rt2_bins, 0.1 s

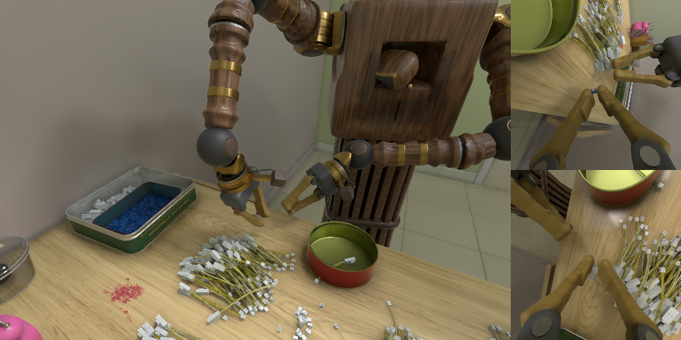R 441 -331 822, -25 31 -92, 90 -28 -34, 8. L 380 -268 813, 45 -74 -50, 37 -35 86, 6. Camera 887 -258 1204, -85 -15 -50, -17 99 -1

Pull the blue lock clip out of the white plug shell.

0 127 115 126 126 118 150 255 130 129 129 128 128 128 255
